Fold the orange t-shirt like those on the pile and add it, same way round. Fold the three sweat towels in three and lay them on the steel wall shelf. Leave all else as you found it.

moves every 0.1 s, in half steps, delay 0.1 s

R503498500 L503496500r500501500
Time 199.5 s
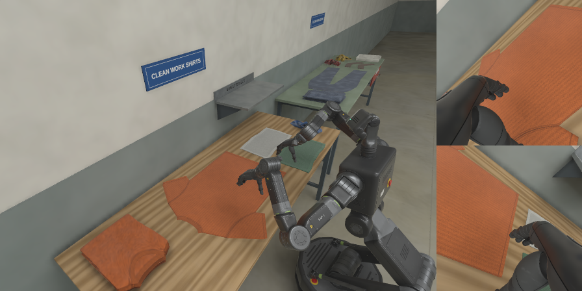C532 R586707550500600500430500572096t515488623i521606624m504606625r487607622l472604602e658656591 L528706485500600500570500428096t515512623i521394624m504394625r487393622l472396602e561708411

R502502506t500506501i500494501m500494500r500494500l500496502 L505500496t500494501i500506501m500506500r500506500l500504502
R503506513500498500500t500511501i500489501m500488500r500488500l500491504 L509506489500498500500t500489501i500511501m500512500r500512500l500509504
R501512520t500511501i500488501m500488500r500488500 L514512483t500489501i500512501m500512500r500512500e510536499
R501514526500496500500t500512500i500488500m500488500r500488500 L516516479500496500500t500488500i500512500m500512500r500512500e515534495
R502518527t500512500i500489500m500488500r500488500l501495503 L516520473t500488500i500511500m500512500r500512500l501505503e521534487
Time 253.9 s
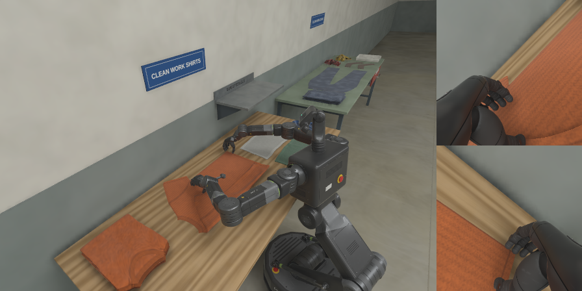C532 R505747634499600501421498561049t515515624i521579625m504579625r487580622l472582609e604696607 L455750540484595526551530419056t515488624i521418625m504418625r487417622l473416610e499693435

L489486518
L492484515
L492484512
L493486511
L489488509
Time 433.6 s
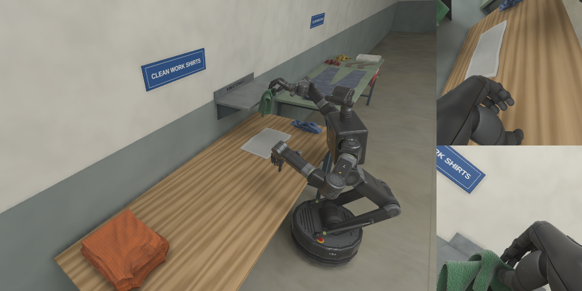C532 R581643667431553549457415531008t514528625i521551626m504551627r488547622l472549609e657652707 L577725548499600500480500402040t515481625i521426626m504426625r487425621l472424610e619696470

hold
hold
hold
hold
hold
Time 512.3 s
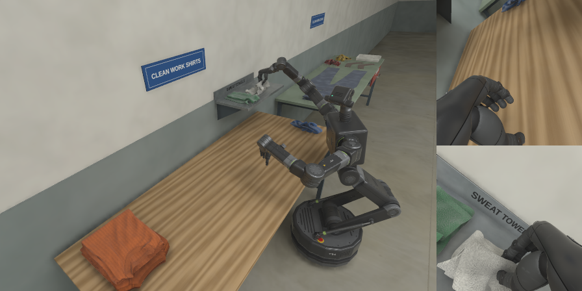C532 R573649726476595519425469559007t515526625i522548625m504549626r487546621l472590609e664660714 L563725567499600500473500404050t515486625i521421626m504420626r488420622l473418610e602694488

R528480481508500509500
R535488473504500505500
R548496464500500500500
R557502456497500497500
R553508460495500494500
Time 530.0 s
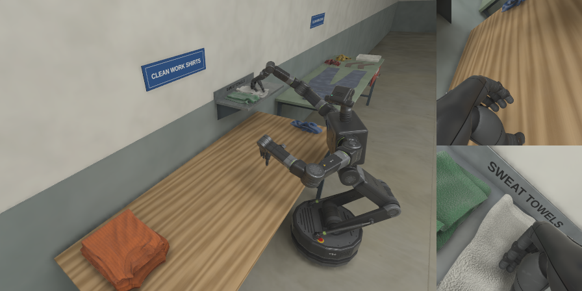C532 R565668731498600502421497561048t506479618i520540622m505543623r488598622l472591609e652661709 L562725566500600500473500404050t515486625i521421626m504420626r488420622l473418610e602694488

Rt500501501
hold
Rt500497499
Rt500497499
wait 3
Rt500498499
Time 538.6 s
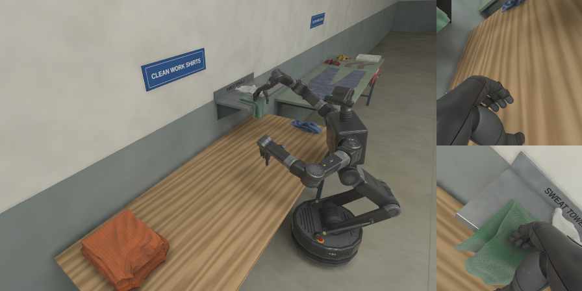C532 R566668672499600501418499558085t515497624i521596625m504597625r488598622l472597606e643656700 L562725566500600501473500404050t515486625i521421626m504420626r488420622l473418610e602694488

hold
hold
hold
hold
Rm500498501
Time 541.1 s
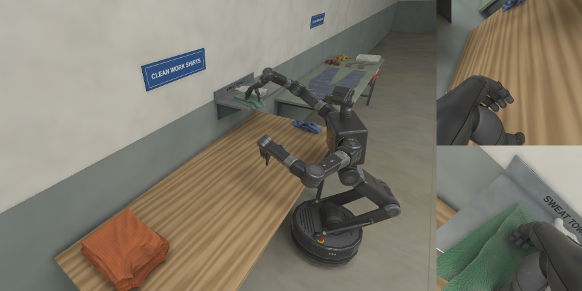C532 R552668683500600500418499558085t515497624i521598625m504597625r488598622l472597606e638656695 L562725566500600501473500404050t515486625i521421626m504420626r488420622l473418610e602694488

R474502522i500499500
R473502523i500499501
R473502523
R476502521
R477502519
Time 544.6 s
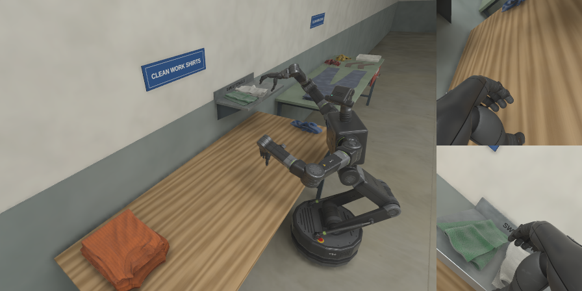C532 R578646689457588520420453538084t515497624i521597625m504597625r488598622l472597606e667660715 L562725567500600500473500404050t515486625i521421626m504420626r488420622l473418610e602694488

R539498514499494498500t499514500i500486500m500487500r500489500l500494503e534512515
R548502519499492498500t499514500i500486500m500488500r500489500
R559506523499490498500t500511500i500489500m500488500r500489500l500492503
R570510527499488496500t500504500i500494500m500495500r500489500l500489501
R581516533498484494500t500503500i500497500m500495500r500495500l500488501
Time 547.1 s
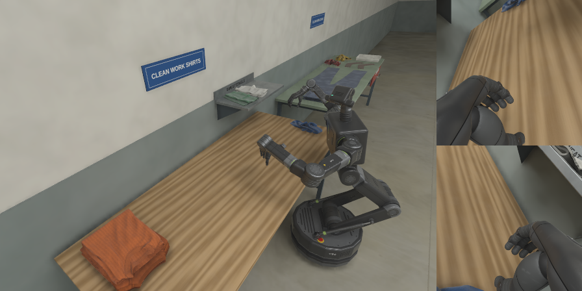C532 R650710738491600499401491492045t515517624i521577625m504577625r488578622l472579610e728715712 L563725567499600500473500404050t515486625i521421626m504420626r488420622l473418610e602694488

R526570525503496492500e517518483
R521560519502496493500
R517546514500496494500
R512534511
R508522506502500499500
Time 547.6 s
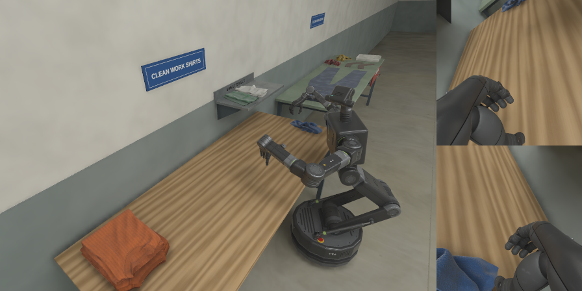C532 R658730745499600499401499487045t515517624i521577625m504577625r488578622l472579610e733719708 L563725567499600500473500404050t515486625i521421626m504420626r488420622l473418610e602694488

R504510502502500499500
hold
hold
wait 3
R497496497
hold
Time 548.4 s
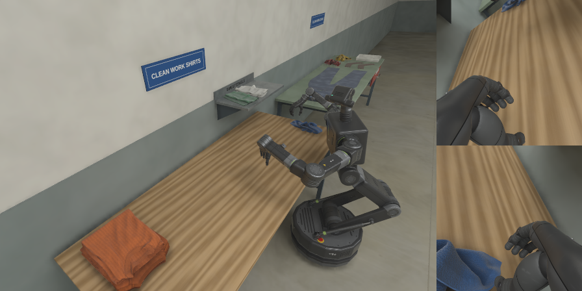C532 R659734746500600500401500487045t515517624i521577625m504577625r488578622l472579610e733719707 L563725567500600500473500404050t515486625i521421626m504420626r488420622l473418610e602694488

hold
hold
R498504501500502500500t500504500i500496500m500495500r500495500l501496500
R495512504500506500500
R493520504500510500500i500496500
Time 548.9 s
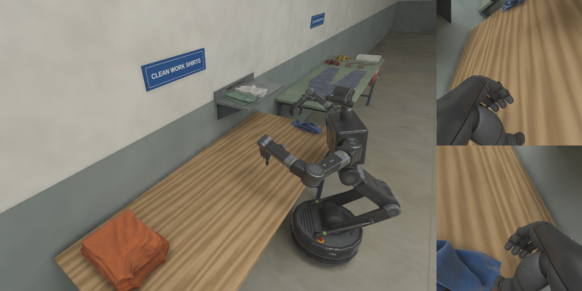C532 R658735747500600500401500488041t515519624i521575625m504575625r488576622l472577610e733719707 L563725567499600500473500404050t515486625i521421626m504420626r488420622l473418610e602694488

R491524505500510500500t500504500i500499500m500499500
R491528505500510500500t500501500i500499500
R491528505501510502500t500504499i500499500m500499500e502512493
R493530504501510502500t500499500m500501500e502518490
R496532501500510500500m500501500e502516490
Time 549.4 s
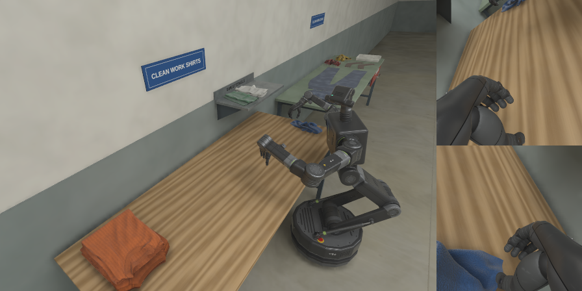C532 R656742748499600500400499497034t515523624i521572625m504572625r488573622l473576610e734721706 L563725567499600500473500404050t515486625i521421626m504420626r488420622l473418610e602694488

R497534500502508499500m500501500
R499534498502508499500
R503530497500506500500
R503524497
R506518498501502502500
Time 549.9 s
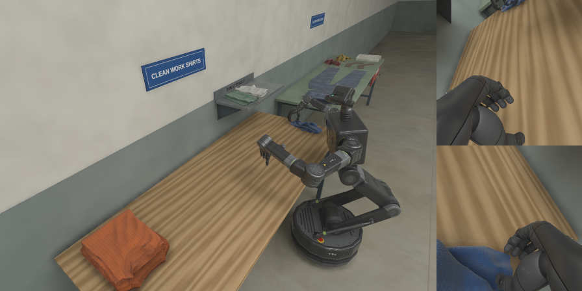C532 R656751749500600500400500503036t515521624i521572625m504573625r488573622l473575610e736724703 L563725567500600500473500404050t515486625i521421626m504420626r488420622l473418610e602694488

R510512499
R512506498
R509504498
R506504498
R506504498m500499500
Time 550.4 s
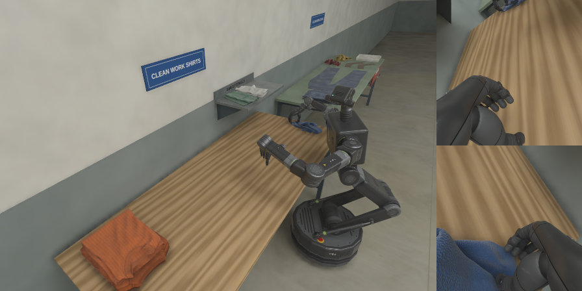C532 R658754749499600500400499504036t515521624i521572625m504573625r488573622l473575610e737725701 L563725567499600500473500404050t515486625i521421626m504420626r488420622l473418610e602694488

hold
hold
R502502499499500498500
hold
Rt500498500
Rt500504500i500496500m500495500r500494500l500497500
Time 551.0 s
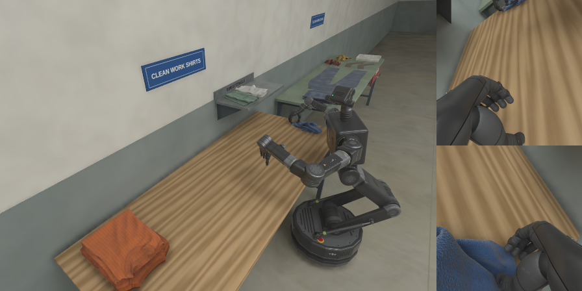C532 R658754749500600500400500504035t515522624i521572625m504572625r488573622l473575610e738725701 L563725567500600500473500404050t515486625i521421626m504420626r488420622l473418610e602694488

hold
Rm500495500r500494499l500496500
Rt500504500i500496500m500495500r500494499l500496500
Rt500504500i500496500m500495500r500494500l500496500
Rt500504500m500495500l500495500
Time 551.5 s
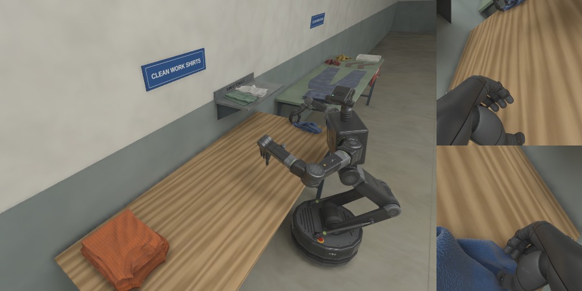C532 R658754749500600500400500504025t515526624i521567625m504566625r488565621l473571610e738725701 L563725567499600500473500404050t515486625i521421626m504420626r488420622l473418610e602694488

Rt500504500i500496500m500495500r500496500l500495500
Rt500504500i500496500m500495500r500495500l500495500
Rt500505500i500496500m500495500r500495500l500494500
Rt500505500i500496500m500495500r500495500l500494500
Rt500505500i500496500m500495500r500495500l500494500
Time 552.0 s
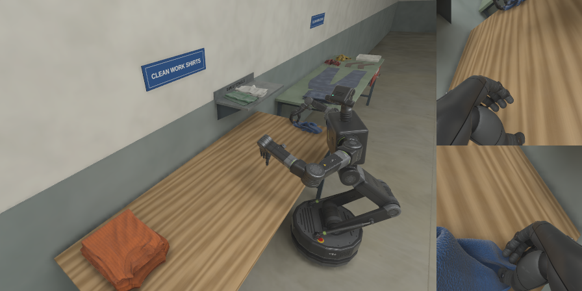C532 R658754749500600500400500504014t515531625i521562625m504558625r488557622l472563610e738725701 L563725567499600500473500404050t515486625i521421626m504420626r488420622l473418610e602694488

Rt500505500i500496500m500495500r500495500l500494500
Rt500506500i500495500m500495500r500495500l500494500
Rt500506500i500495500m500495500r500495500l500494500
Rt500507500i500494500m500494500r500495500l500494499
Rt500503499i500493499m500494499l500495499
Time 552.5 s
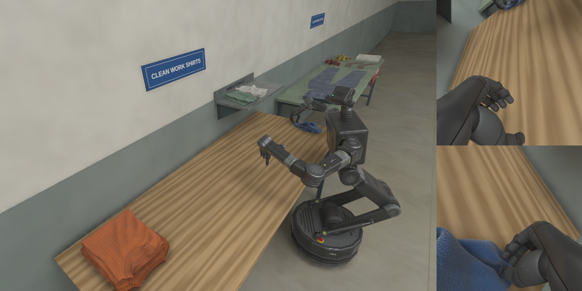C532 R658754749500600500400500504005t514535626i521557626m504553626r488550622l472553610e738725701 L563725566499600500473500404050t515486625i521421626m504420626r488420622l473418610e602694488

Ri500493500m500497499
Ri500493498
Ri500494499
Rt501508498i500498499m500497499
Rt501512497i499496498m500496498
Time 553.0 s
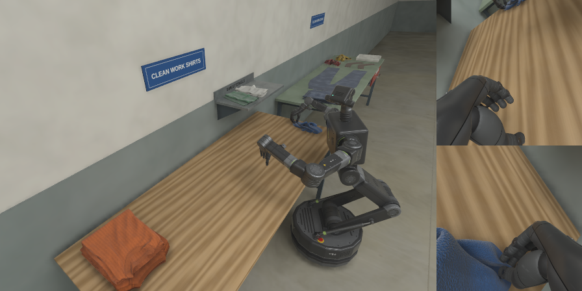C532 R658754749500600500400500504003t514533625i521552626m504552626r488547622l472549609e737725701 L563725566500600500473500404050t515486625i521421626m504420626r488420622l473418610e602694488

Rt502517495i499494497m501494497
Rt502518495
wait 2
R504504499m500494498
hold
Ri500494498
hold
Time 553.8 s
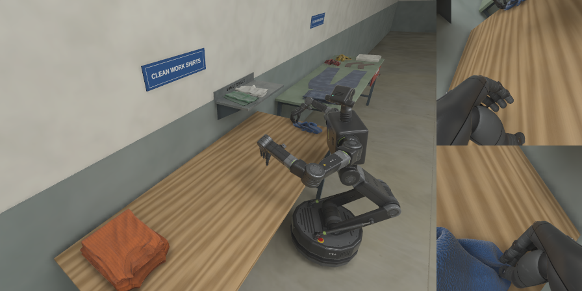C532 R658754748500600500400500504002t514534626i521550625m504551626r488547622l472549609e738725701 L563725566499600500473500404050t515486625i521421626m504420626r488420622l473418610e602694488

Rt502518495
R504504499
hold
Rm501493497
hold
R504504499
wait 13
R503492497e499506498
R503480495500500500500
R502466493500502503500t502518495
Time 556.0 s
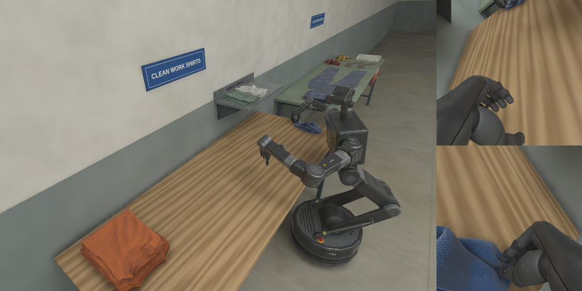C532 R659753748500600500400500504001t514534626i522550626m504551627r488547622l472549609e738726701 L563725567500600500473500404050t515486625i521421626m504420626r488420622l473418610e602694488

R502454490
R501442486501502504500
R500434484500502506500i498493497e500496503
R499420483499502508500t502519494e495494507
R497410481501504510500i499492497e493490511
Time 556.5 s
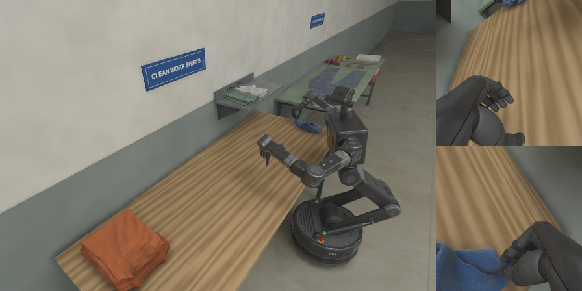C532 R659740746496600500400496506001t514534626i521550625m504551627r488547622l472549609e738724701 L563725567499600500473500404050t515486625i521421626m504420626r488420622l473418610e602694488

R495404475501504510500e492484515
R492404475502504512500e487488516
R488406474502504514500m500492496e483490517
R488408471501504517500
R487412469500506518500
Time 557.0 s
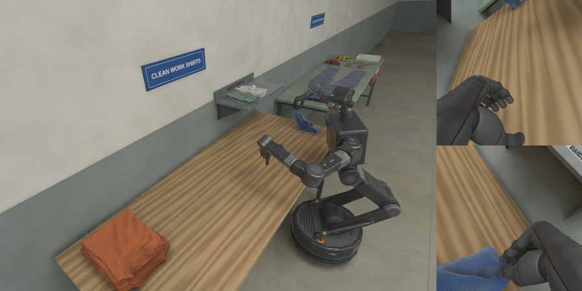C532 R657715740484599502402484510001t514535626i522550625m503552627r488547622l472549609e736721705 L563725567499600500473500404050t515486625i521421626m504420626r488420622l473418610e602694488

R484412469501506520500
R481412466501506520500e477490519
R480412462503504521500
R478414461503506521500
R476418463503506519500
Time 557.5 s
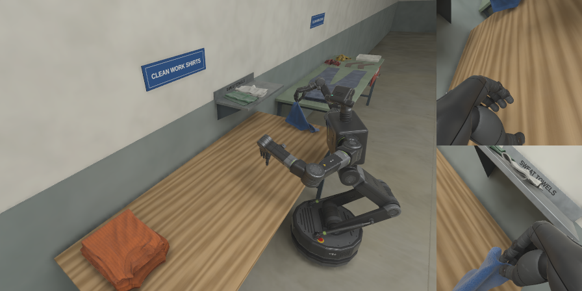C532 R652693732467594505407466514001t514535626i522550625m503551627r488547622l472549609e731718709 L563725567500600500473500404050t515486625i521421626m504420626r488420622l473418610e602694488

R473420460503506519500e473476523
R471420457504506520500e468474524
R468420456504506520500e468470524
R467424455503506519500e468466524
R464424452504506520500e467460523
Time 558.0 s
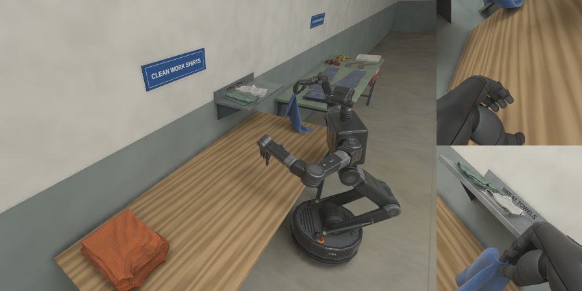C532 R643672722452587510415451518001t514535626i522550625m503552627r488547622l472549609e724711715 L563725567499600500473500404050t515486625i521421626m504420626r488420622l473418610e602694488

R462426449504506520500e464458523
R460428447504506520500e459456522
R459432446504506517500
R457436447504508517500
R455440444504508517500
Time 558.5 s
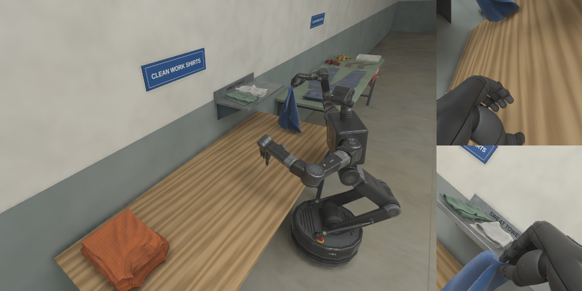C532 R634655711440578516424438520001t513535626i522550626m503552627r488547622l472549609e714700721 L563725567500600500473500404050t515486625i521421626m504420626r488420622l473418610e602694488

R454442440506508516500
R452444438505508515500
R450446435505508515500
R450448435506508513500
R449452433506508513500
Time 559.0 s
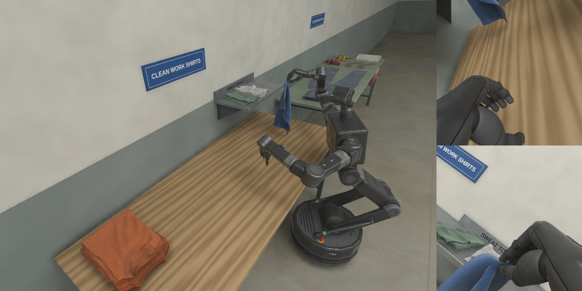C532 R619639694431568524436427523000t513536626i522550626m503552627r488547622l472549609e698683724 L563725567500600500473500404050t515486625i521421626m504420626r488420622l473418610e602694488

R447454432506508513500e428426483
R446460430505508512500e428426474
R446462428503508510500
R446472428502508509500
R445478426502508509500
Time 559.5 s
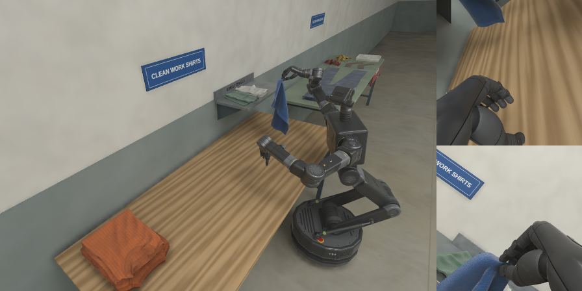C532 R606629679427561531444421524000t513536625i522550626m503552627r488547622l472549609e678664719 L562725567500600500473500404050t515486625i521421626m504420626r488420622l473418610e602694488

R446484425501508507500
R448488424502506506500e432446445
R447492422501506504500e437448441
R449494425501506502500
R452496431501504502500
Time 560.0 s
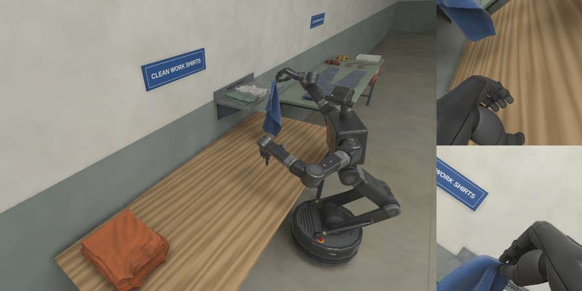C532 R589626658426556537450417526000t513536625i522550626m503552627r488547622l472549609e659649706 L562725566500600500473500404050t515486625i521421626m504420626r488420622l473418610e602694488

R457496440501504502500
R466496450
R473498460500504500500
R481498472e482486470
R489498481
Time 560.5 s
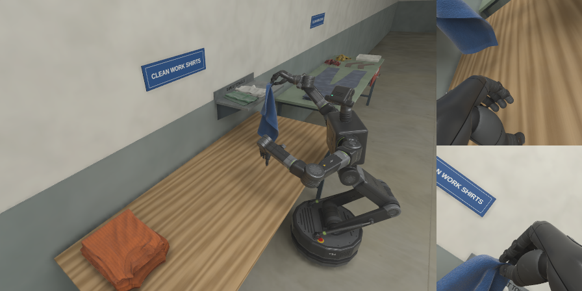C532 R579625644428556541451417528000t513536625i522550626m503552627r488547622l472549609e647642692 L562725566500600500473500404050t515486625i521421626m504420626r488420622l473418610e602694488

hold
hold
R503498503
hold
hold
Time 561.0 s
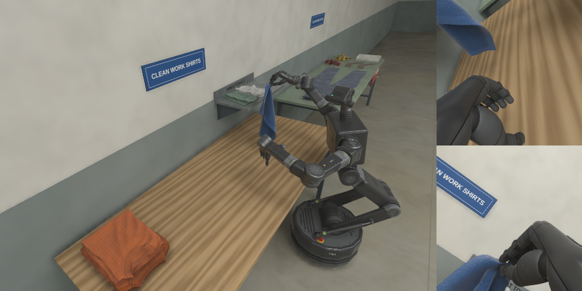C532 R578625642428556541451417528000t513536625i522550626m503552627r488547622l472549609e645641689 L562725566500600501473500404050t515486625i521421626m504420626r488420622l473418610e602694488

hold
hold
R505498503
hold
hold
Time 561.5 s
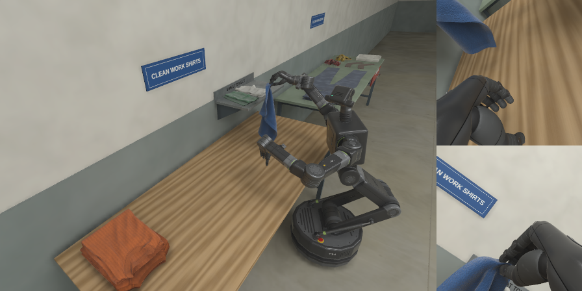C532 R578625643428556541451417527000t513536625i522550626m503552627r488547622l472549609e645641690 L562725566500600501473500404050t515486625i521421626m504420626r488420622l473418610e602694488

hold
hold
hold
hold
hold
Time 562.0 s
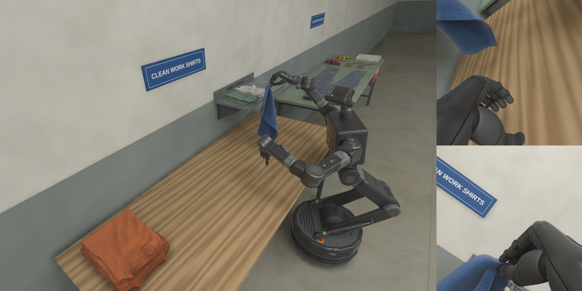C532 R578625643428556541451417527000t513536625i522550626m503552627r488547622l472549609e645641690 L562725566500600501473500404050t515486625i521421626m504420626r488420622l473418610e602694488

hold
hold
hold
hold
hold
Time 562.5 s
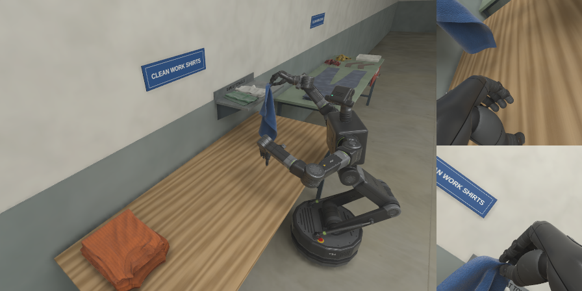C532 R578625643428556541451417528000t513536625i522550626m503552627r488547622l472549609e645641690 L562725566500600501473500404050t515486625i521421626m504420626r488420622l473418610e602694488

hold
hold
hold
hold
hold
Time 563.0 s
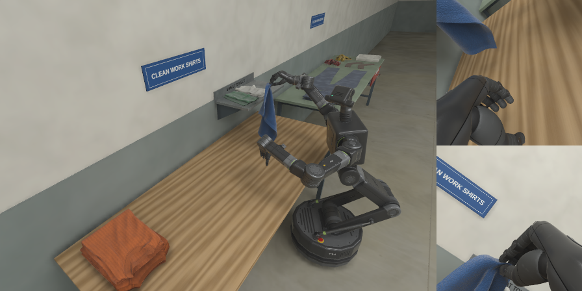C532 R578625643428556541451417528000t513536625i522550626m503552627r488547622l472549609e645641690 L562725566500600501473500404050t515486625i521421626m504420626r488420622l473418610e602694488

hold
hold
hold
hold
hold
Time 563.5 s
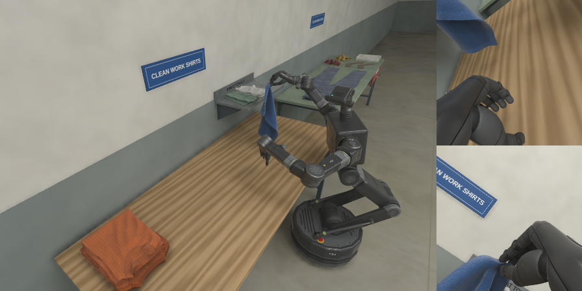C532 R578625643428556541451417527000t513536625i522550626m503552627r488547622l472549609e645641690 L562725566500600501473500404050t515486625i521421626m504420626r488420622l473418610e602694488

hold
hold
hold
hold
hold
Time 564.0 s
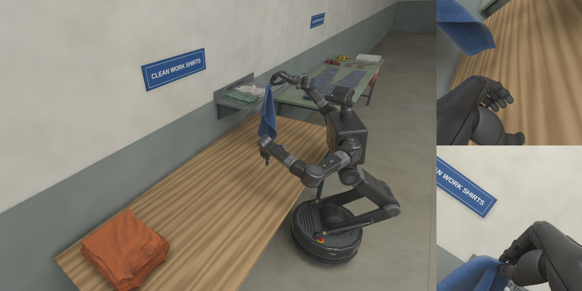C532 R578625643428556541451417528000t513536625i522550626m503552627r488547622l472549609e645641690 L562725566500600501473500404050t515486625i521421626m504420626r488420622l473418610e602694488

hold
hold
hold
hold
hold
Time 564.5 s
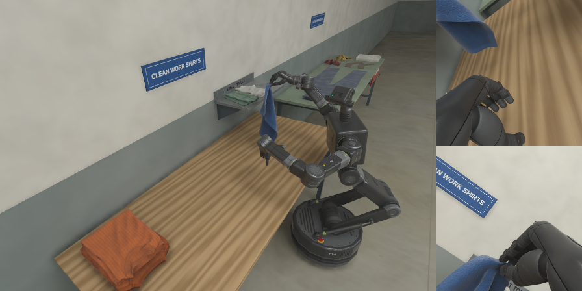C532 R578625643428556541451417528000t513536625i522550626m503552627r488547622l472549609e645641690 L562725566500600501473500404050t515486625i521421626m504420626r488420622l473418610e602694488

hold
hold
hold
hold
hold
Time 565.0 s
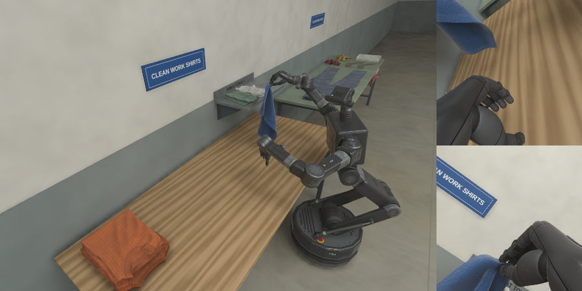C532 R578625643428556541451417528000t513536625i522550626m503552627r488547622l472549609e645641690 L562725566500600501473500404050t515486625i521421626m504420626r488420622l473418610e602694488

hold
hold
hold
hold
hold
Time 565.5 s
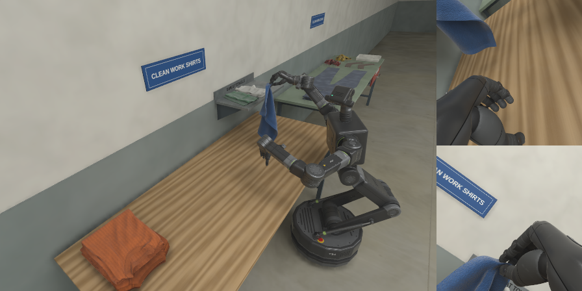C532 R578625643428556541451417528000t513536625i522550626m503552627r488547622l472549609e645641690 L562725566500600501473500404050t515486625i521421626m504420626r488420622l473418610e602694488

hold
hold
hold
hold
hold
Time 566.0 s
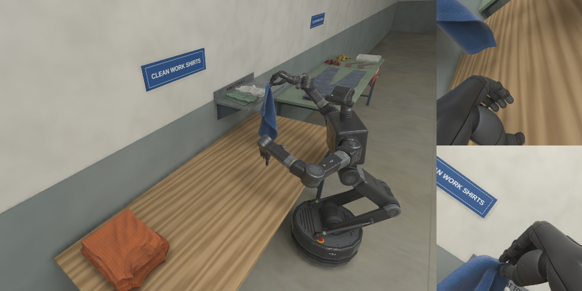C532 R578625643428556541451417528000t513536625i522550626m503552627r488547622l472549609e645641690 L562725566500600501473500404050t515486625i521421626m504420626r488420622l473418610e602694488

hold
hold
hold
hold
hold
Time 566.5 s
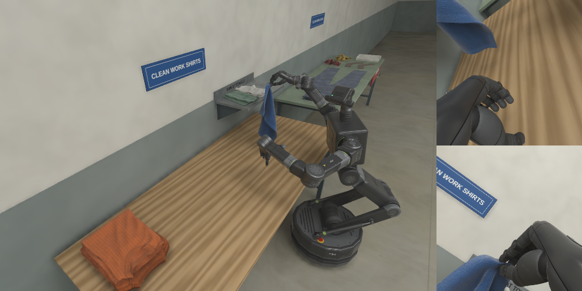C532 R578625643428556541451417528000t513536625i522550626m503552627r488547622l472549609e645641690 L562725566500600501473500404050t515486625i521421626m504420626r488420622l473418610e602694488

hold
hold
hold
hold
hold
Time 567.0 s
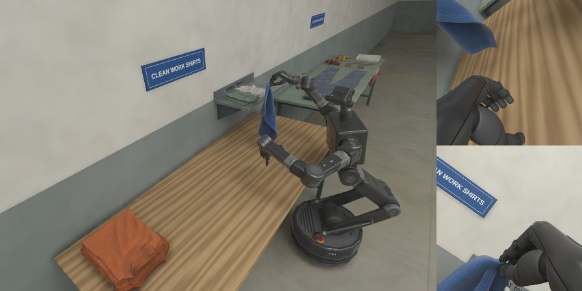C532 R578625643428556541451417528000t513536625i522550626m503552627r488547622l472549609e645641690 L562725566500600501473500404050t515486625i521421626m504420626r488420622l473418610e602694488

hold
hold
hold
Lm500501500
R504498502500496500500 L508492503500500503500t500503500i500497500m500498500r500497500l500497500
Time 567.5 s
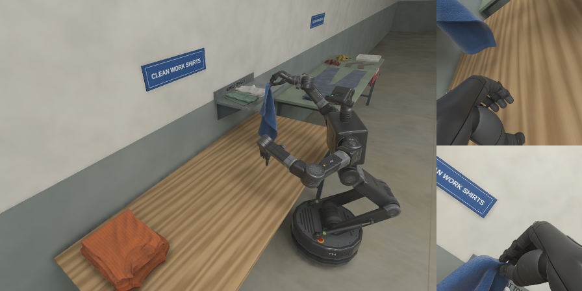C532 R578625643428556541451417528000t513536625i522550626m503552627r488547622l472549609e645641690 L562725566500600501473500404050t515486625i521421626m504420626r488420622l473418610e602694488

R503498503500494500500 L514486507501498504500
R502498506500490500500 L522478510502498509500
R502498509502486499500 L527474514502498512500
R502500509500480497500 L531468518503500513500
R501500510500478497500 L536462524504500517500
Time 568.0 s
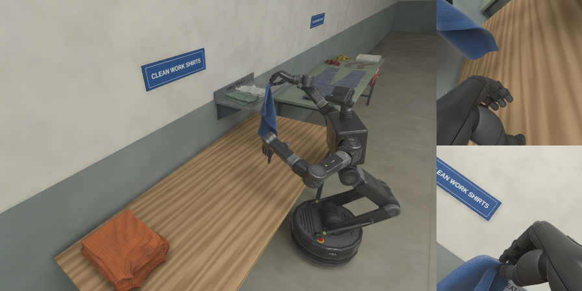C532 R577625643426556536449417524000t513536625i522550626m503552627r488547622l472549609e647643693 L566722568494600502474500403055t515488625i521418626m504419625r488417622l473415610e604693485

R499500511500474497500 L542456530504498520500e511476485
R500500513500472497500 L545452535505498522500
R500500513502470496500 L547450539505498522500
R498500513502468496500 L544450542507498520500
R498500513500468494500 L543454545506498519500
